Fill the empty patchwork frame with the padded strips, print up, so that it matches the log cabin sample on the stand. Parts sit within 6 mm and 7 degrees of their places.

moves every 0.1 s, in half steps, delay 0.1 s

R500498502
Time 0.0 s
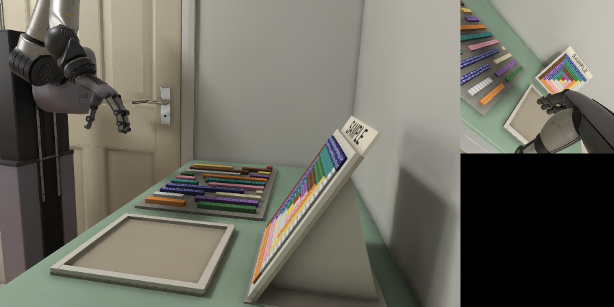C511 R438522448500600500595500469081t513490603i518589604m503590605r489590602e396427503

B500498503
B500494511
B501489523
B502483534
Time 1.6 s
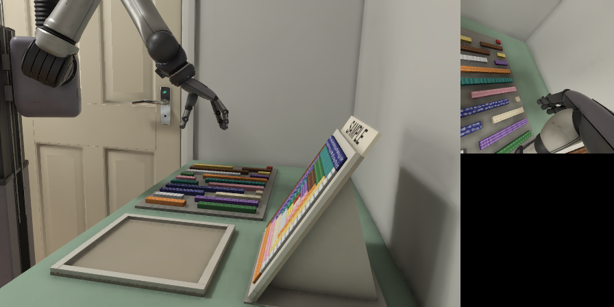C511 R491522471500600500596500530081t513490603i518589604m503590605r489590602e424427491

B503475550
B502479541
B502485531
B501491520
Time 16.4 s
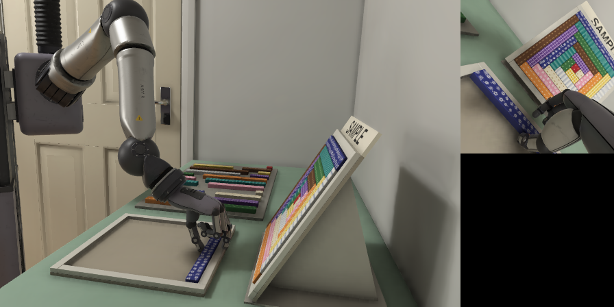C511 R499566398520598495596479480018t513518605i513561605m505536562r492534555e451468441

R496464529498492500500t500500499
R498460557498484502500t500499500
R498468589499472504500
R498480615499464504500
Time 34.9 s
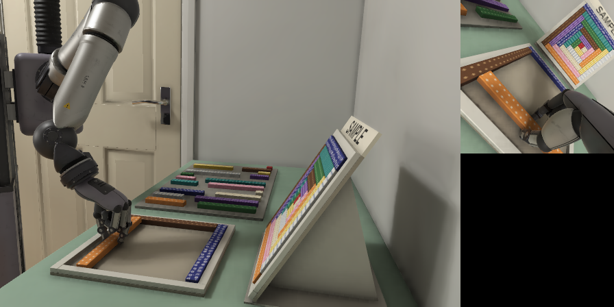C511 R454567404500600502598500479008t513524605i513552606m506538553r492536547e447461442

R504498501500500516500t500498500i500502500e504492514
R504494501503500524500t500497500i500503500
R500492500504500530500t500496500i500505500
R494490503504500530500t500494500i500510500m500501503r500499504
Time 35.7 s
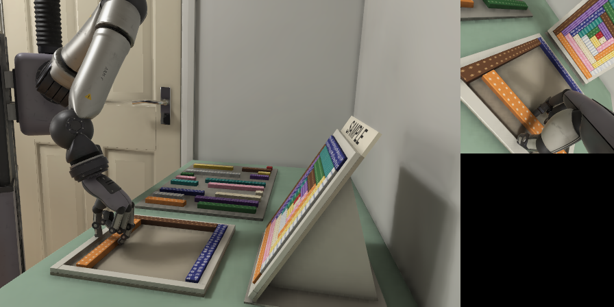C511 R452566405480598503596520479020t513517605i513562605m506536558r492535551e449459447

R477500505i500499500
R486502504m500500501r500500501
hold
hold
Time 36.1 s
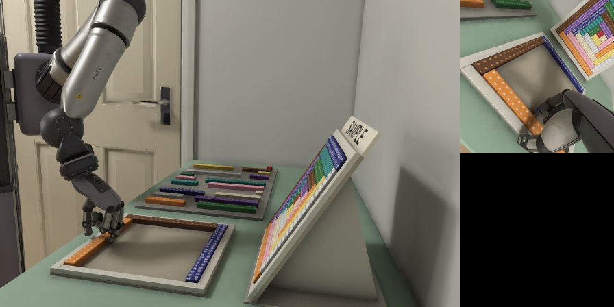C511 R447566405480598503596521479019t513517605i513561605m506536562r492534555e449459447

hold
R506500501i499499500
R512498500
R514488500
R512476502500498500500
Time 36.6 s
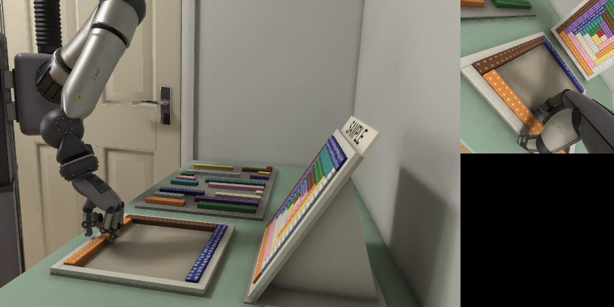C511 R448566405480598503596521479019t513517605i513560605m506536562r492534555e449459447

R519464524500492498500
R531460548499482496500
R548468580499472494500e496462555
R561480604501462494500e494462559
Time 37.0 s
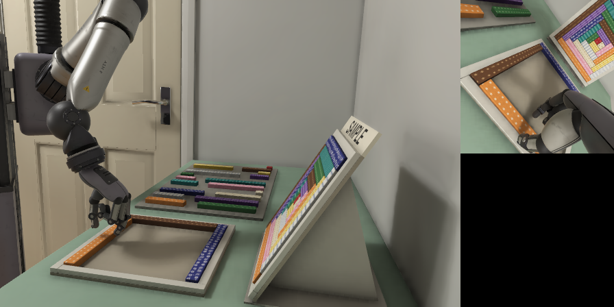C511 R451562408480598502596520483019t513517605i512561605m506536562r492534555e449456452

R567490620501456492500
R568494628501454492500
R567496630499454492500
R565498632499452492500
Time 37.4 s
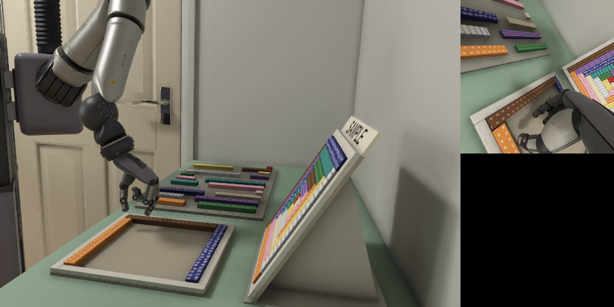C511 R462560426484599498599516505019t513517605i512561605m506536562r492534555e448450462

R561498633501452490500
R557498635501452490500
R553498636501452490500
R549498636501452490500
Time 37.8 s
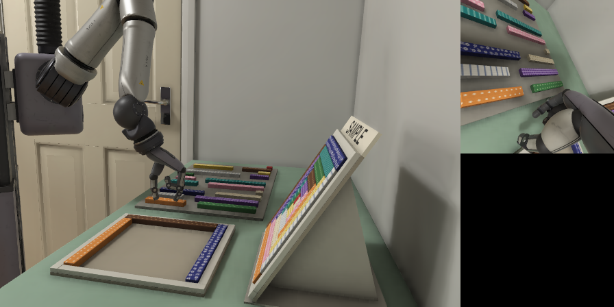C511 R471560444489599494595512528019t513517605i512561605m506536562r492534555e448448472

R548500639501452490500
R544500639501450492500
R540498640501450492500
R536498640501450490500
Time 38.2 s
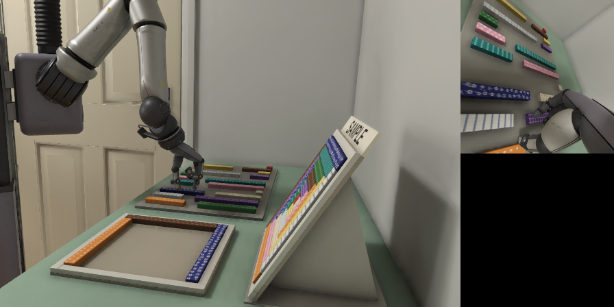C511 R481560469497600492583507556019t513517605i512561605m506536562r492534555e448447483

R532498641501452490500
R530498643501452490500
R526498644501450490500
R522498644501450490500
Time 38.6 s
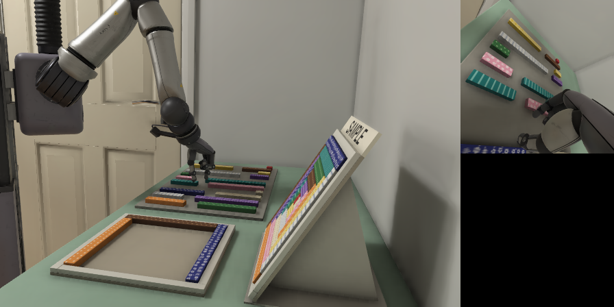C511 R488560492504600491564504576019t513517605i512561605m506536562r492534555e447448493

R518498645501450490500
R514498643501452490500
R509500634501456492500
R505502619501460492500
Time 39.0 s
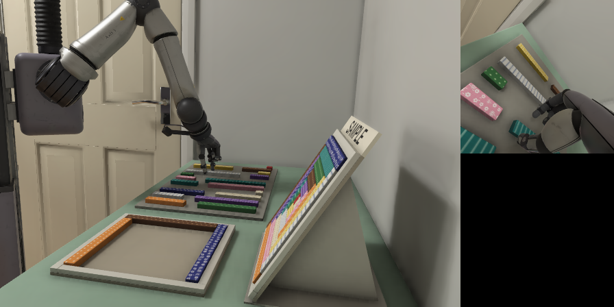C511 R492560515512599493541501591019t513517605i512561605m506536562r492534555e446450502

R503506592499470494500
R501508566499478496500
R499506538
hold
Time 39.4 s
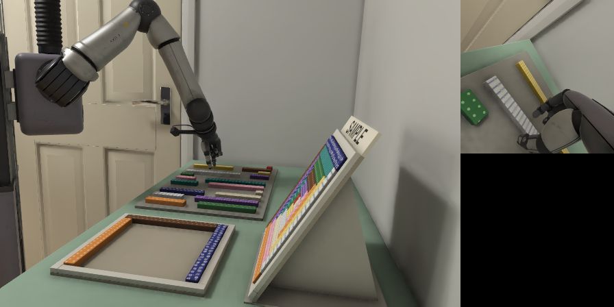C511 R493561532516599495523501597019t513517605i512561605m506536562r492534555e445453508

R499500506502498500500
hold
hold
hold
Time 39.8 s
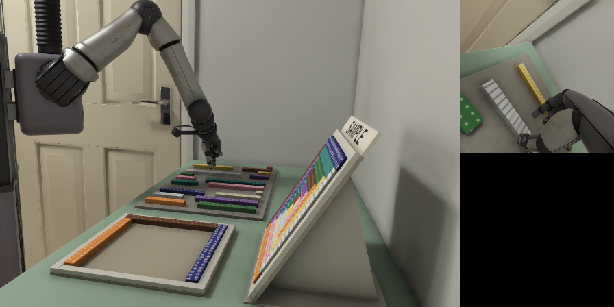C511 R493561534517599496520500598019t513517605i512561605m506536562r492534555e446454509

hold
hold
R498498498
hold
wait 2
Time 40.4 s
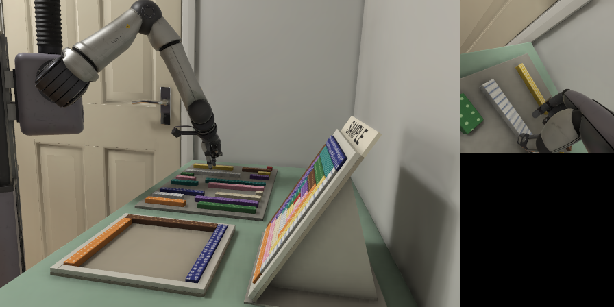C511 R493561534517599497520500598019t513517605i512561605m506536562r492534555e446454509

R500514500
R502526500
R502532500
R500528500t499505500i500495500
R498520500i500494500
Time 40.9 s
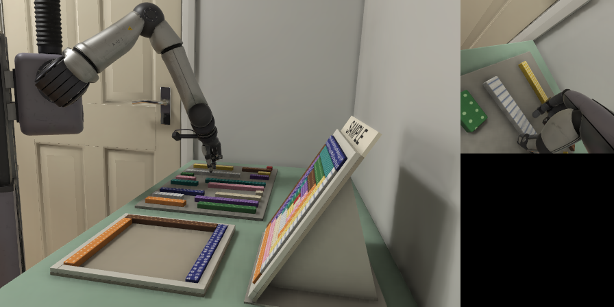C511 R493564534517599497520500598019t513517605i512561605m506536562r492534555e448457509

Rt500505500i501494500
R498504500t500505500i501494500
Rt500505500i500494500
Rt500504500i500494500
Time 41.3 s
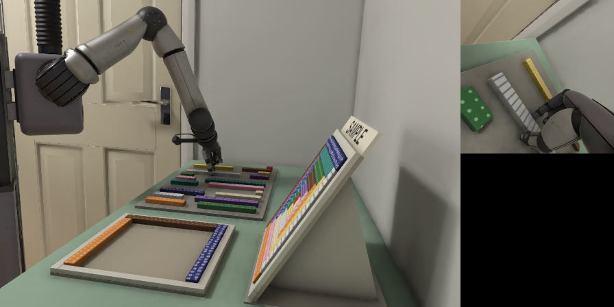C511 R493567534517599497520500598011t512522605i513555606m506536562r492534555e449458510

R498498498t500503499i500496499
R498486498t501507498i501492497m500500499r500500499
R497470492t501509497i502491496m500500497r500500497
R493458467500500498500
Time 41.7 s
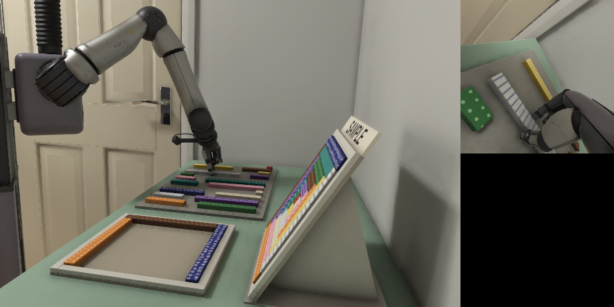C511 R493566534517599497520500598008t512524605i513552606m506536562r492534555e449458510

R489458433t501511497i502491497m500500497
R484470397i501491498m500500497r500500498
R478482376500500498500t501510498r500500498
R477492364
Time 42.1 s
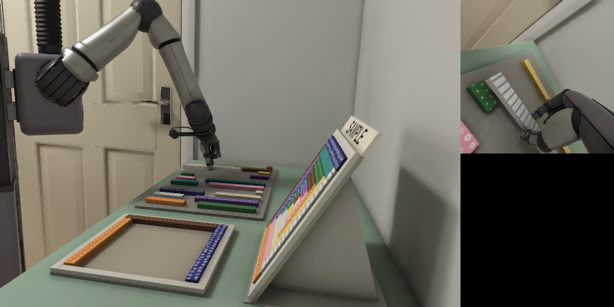C511 R492560525518598497520500598007t513525604i514552605m506537558r492534552e447452505

R476496360i501490497m500500497r500500498
R474500358498500498500
R474500358
R474500358498502498500m500501498r500501498
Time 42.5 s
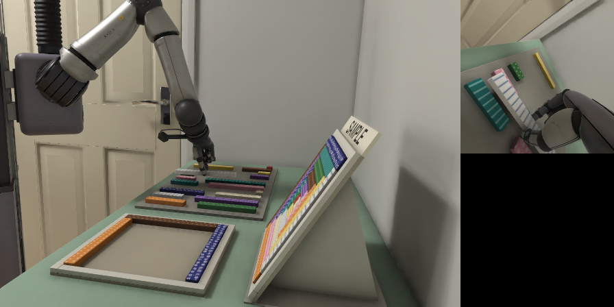C511 R489559502519598497520500598007t513525605i513552606m506537555r492534549e449450493

R476500358
R476500358500500498500
R476500358500500498500
R474500358498500498500r500501499
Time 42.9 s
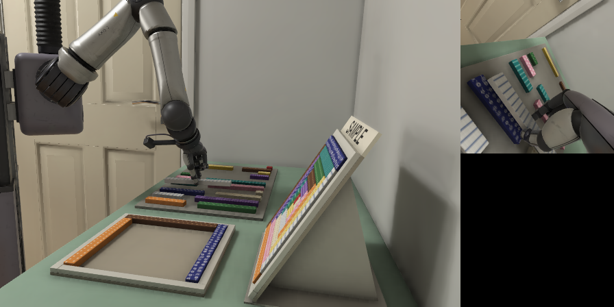C511 R485559479520598496520500598008t513525605i513552606m506538553r492535548e452451482

R474500358498500498500
R474498358
R476498356498502498500
R476500356
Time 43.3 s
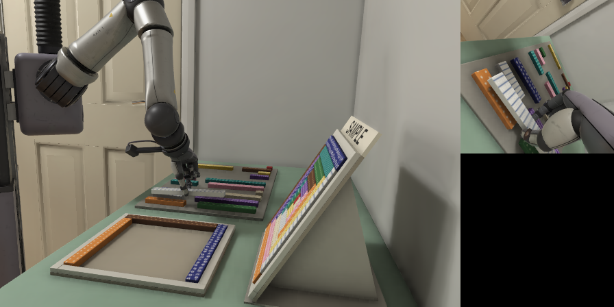C511 R481560455521598496520500598008t513525605i513552606m506538553r492536547e454454470

R476500358498502498500e500538413
R474500358
R474500358499500496500
R474500358
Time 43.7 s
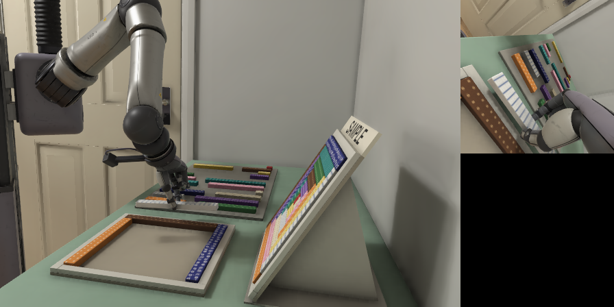C511 R478560432522597496521500598008t513525605i513552606m506538553r492536547e455460456

R476500358
R476500358498500498500
R476498360
R478500370498502498500
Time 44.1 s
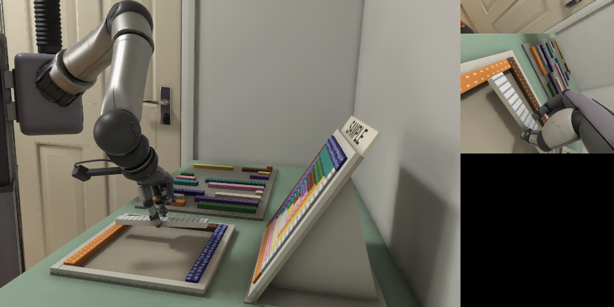C511 R474560411524597496521499598008t513525605i513552606m506538553r492536547e452470442

R480504386
R484508413
R487510439498500498500
R493508467
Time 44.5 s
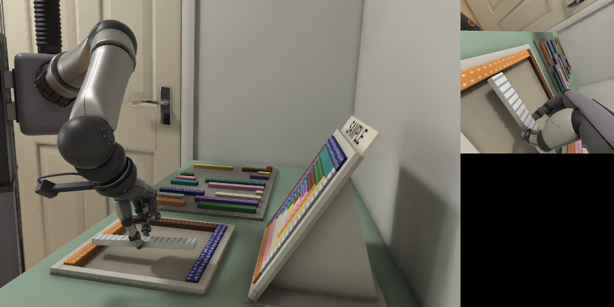C511 R471560388524597495521499598008t513525605i513552606m506538553r492536547e447481430

hold
hold
hold
hold
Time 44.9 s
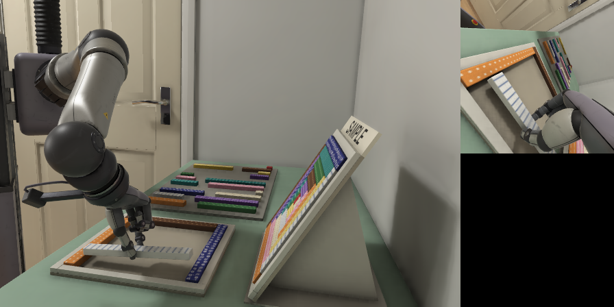C511 R470561384525597495521500598008t513525605i513552606m506538553r492536547e445485426

hold
hold
hold
R501498504
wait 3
R503510504
R503520504
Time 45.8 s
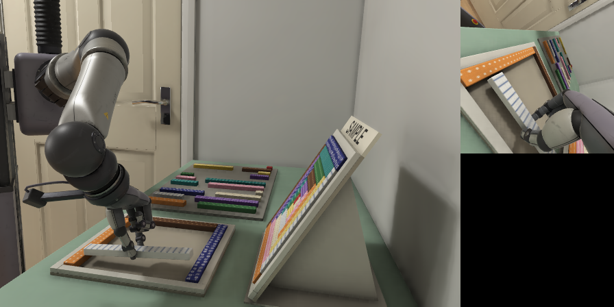C511 R470562384525597495521500598008t513525605i513552606m506538553r492536547e445485427

R499522504
R493518505
R492514503501500504500
R496512503501500510500
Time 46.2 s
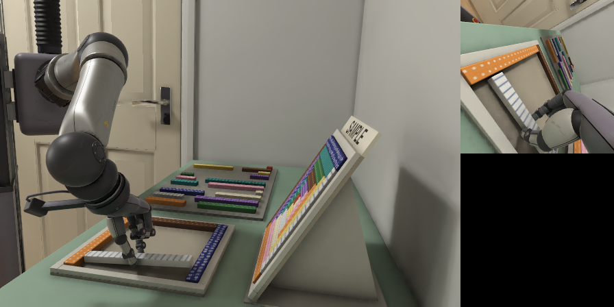C511 R470565384525597495521500598008t513525605i513552606m506538553r492536547e445486426

R498510502502500514500
R500508502502500514500t500507498i501492498
R500506502499500510500t500502499i500497499
R501502504495500507500t500499500i500501500e500494502
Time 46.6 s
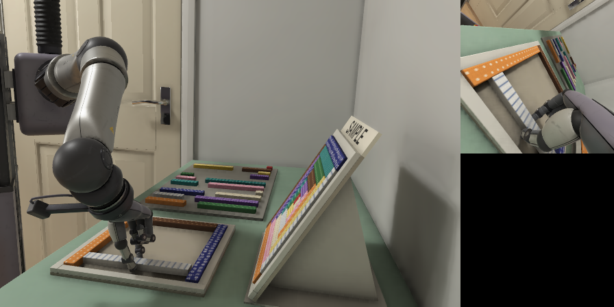C511 R469567384519598496521500598008t512525605i513552606m506538553r492536547e444488425

R501496506484500504500t501498500i500502500
R501494506477500505500t501497500i500504500
R498492502471500506500t500496500i500505500
R497490496471498506500t500494500i500510500m500500502r500499504
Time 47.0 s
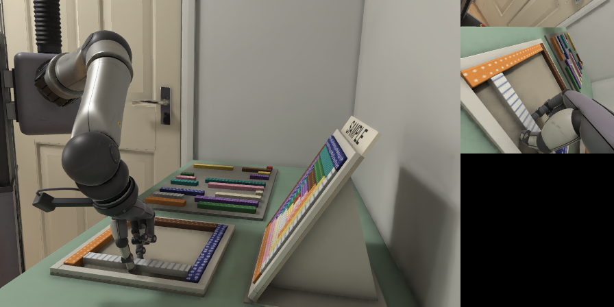C511 R469567384515598490521507597011t513522605i513554605m506538553r492536547e446485427

R496492482478498503500t500496500i500507500m500499506r500498505
R492494471488500502500t500498500i500503500m500498506r500498506
R491498467m500499506r500499505
R492498469m499500504
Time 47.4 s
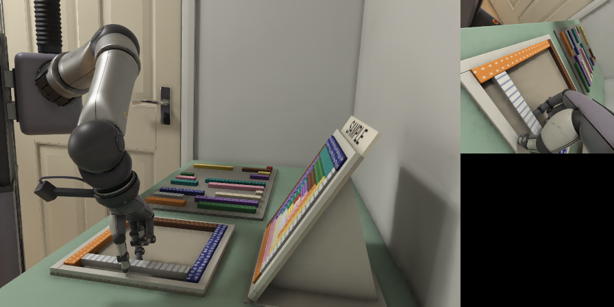C511 R469566382513596477520520596020t513517605i513562605m506536558r492534552e449482431

R495500478r500500502
hold
R499500496
hold
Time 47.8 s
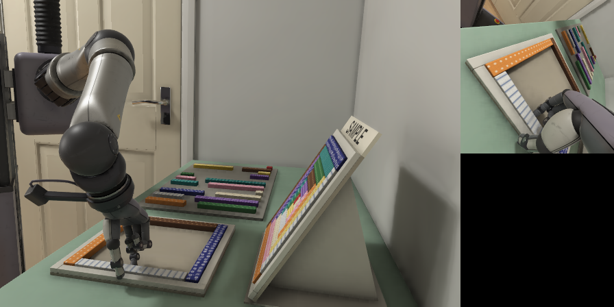C511 R468566377513596476521521596020t513517605i513562606m505536562r492534555e447485428

Rm500500501
Ri500498500
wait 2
R501500510i500497499
R502498516
R502488516
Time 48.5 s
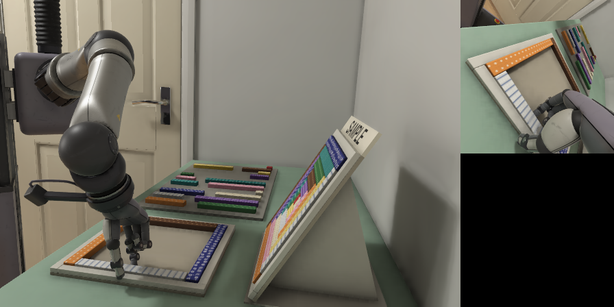C511 R468566377513596476521521596019t513517605i513562605m505536562r492534555e447485428

R502474516
R508464531500500502500i500501501
R516462554502500502500
R528468587505500503500e526444557
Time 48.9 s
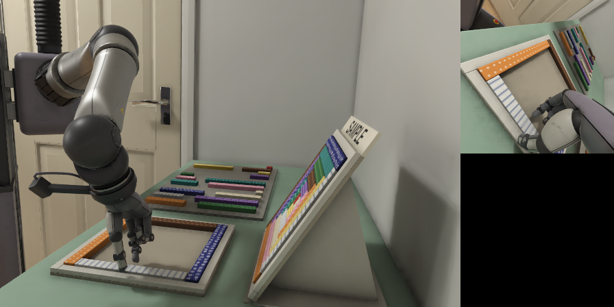C511 R468564380513596476521521596019t513517605i513560605m505536562r492534555e449482431

R538478614506500503500
R542488629506500503500
R543494635509500505500
R544498637509500505500
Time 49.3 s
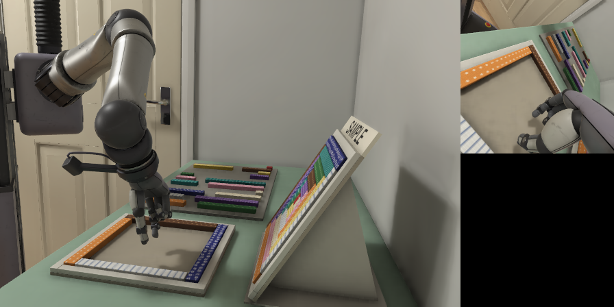C511 R474560396512597479521519596019t513517605i513561606m505536562r492534555e454472442

R544498637509500505500
R544498637509500505500
R542498638e510468573
R544498637508500503500
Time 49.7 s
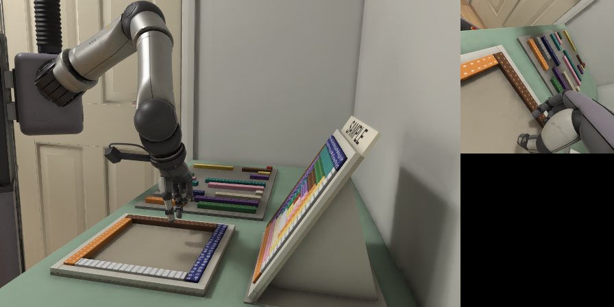C511 R482560418509598483520515597019t513517605i513561606m505536562r492534555e458466456

R543498635508502503500
R543498635509502505500
R541498636509500505500
R544498637509500505500
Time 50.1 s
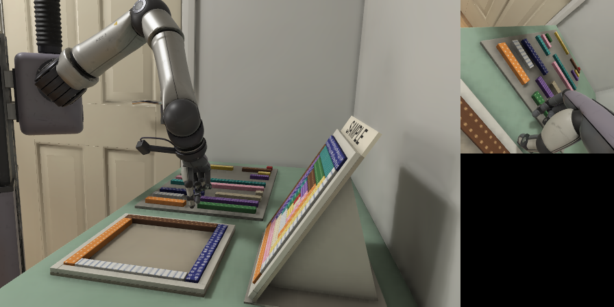C511 R489560440507599487521511597019t513517605i513561606m505536562r492534555e459461468

R544498637506500503500
R542498638506500503500
R541498636508500503500e496498559
R543498635508502503500e496502555
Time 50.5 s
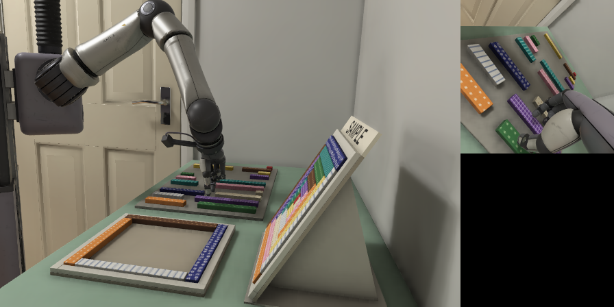C511 R496560463504600491520508598019t513517605i513561606m505536562r492534555e459460480

R543498635508502503500e498506555
R543498635508502503500e498512559
R541498636508500503500e498516557
R540500626506500503500e499520551
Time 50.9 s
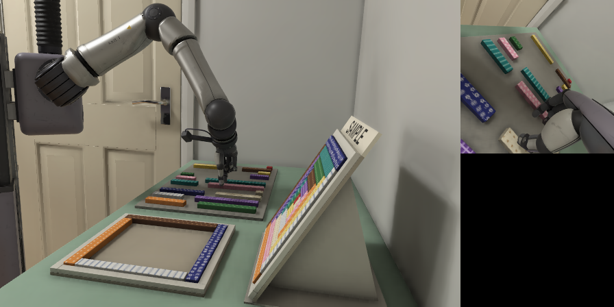C511 R504560485502600495521504598019t513517605i513561606m505536562r492534555e459461490

R534502612506500503500
R526504587
R517508562504500501500
R509506535
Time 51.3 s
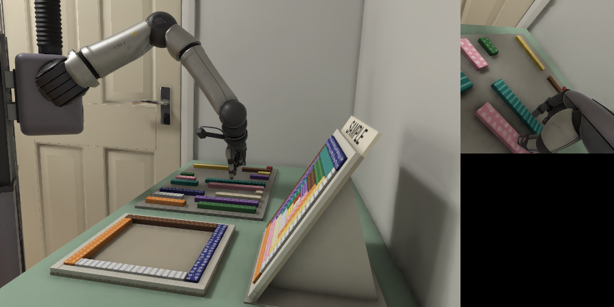C511 R510560504500600499521501598019t513517605i513561606m505536562r492534555e459464498

hold
hold
hold
R498498502
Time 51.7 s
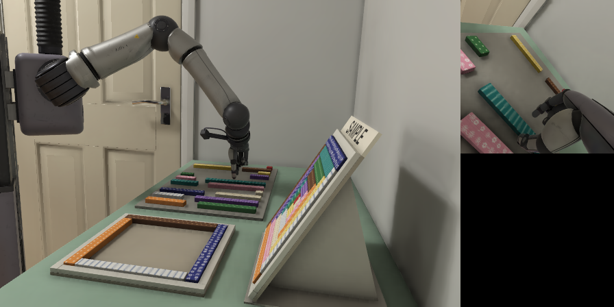C511 R511561508500600500521500598019t513517605i513561606m505536562r492534555e459466499

hold
R498506502
R496520503
R496528503
R496528503
R498522500t500506500i500494500
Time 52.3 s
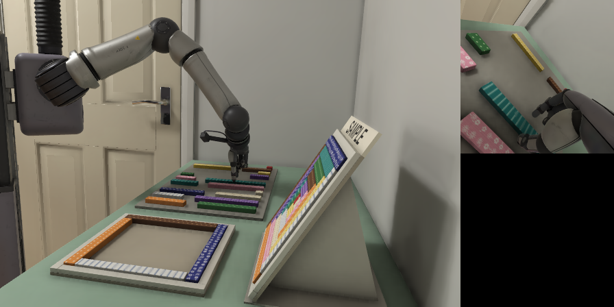C511 R511563508500600500521500598019t513517605i513561606m505536562r492534555e460467499

R498514500
Rt500506500i500493500
Rt500505500i500493500
Rt500504500i500493500
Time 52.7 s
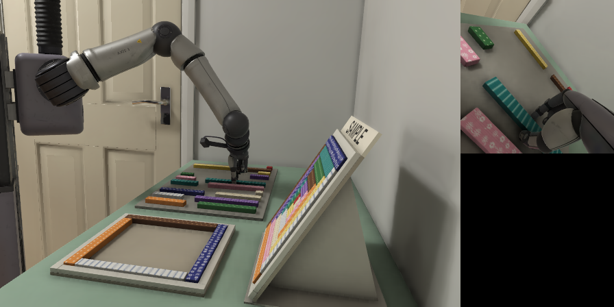C511 R511567508500600500521500598011t513522605i513556606m505536562r492534555e461469499

Ri501492500
R498492500t500504499i501493498
R498478498t501509497i502490496m500500498r500501498
R494464483500508498500t501511497m500500497r500500497
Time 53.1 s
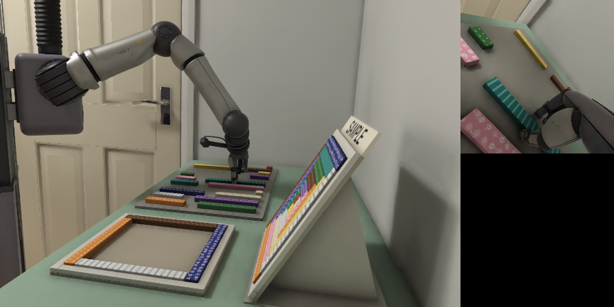C511 R511567508500600500521500598008t513523605i513552607m505536562r492534555e461469499

R488456455498520498500t501513497i501490497
R481462424498532498500t501511497i501489497m500500497r500500498
R476476400498542498500r500500498
R474488387498548498500
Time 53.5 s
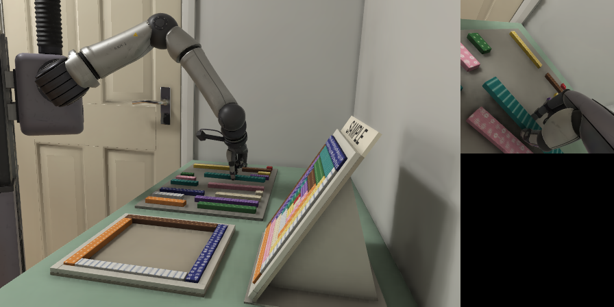C511 R510561502501600499530500596007t513525605i513552606m505536559r492534552e459464497

R473494381498550498500m500500497r500500498
R471496381498550498500
R471498381496550499500r500500498
R471498381496550499500m500500498r500501498
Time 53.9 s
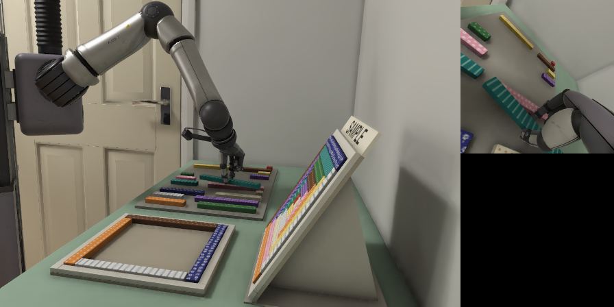C511 R506560483501600498554501584007t513524605i513552606m505537556r492534550e457458489

R471498379496550499500
R471498379498552498500e496490444
R473500379498552498500m500501498r500501499e498494444
R473500379498552498500e498498446
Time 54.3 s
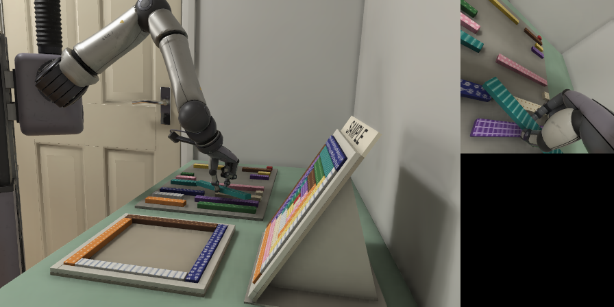C511 R502559463501600496576501565007t513524605i513552606m505537555r492535548e456456481

R473500379496550501500e499502450
R471498381496550501500
R473498381496550499500
R473498379496552499500
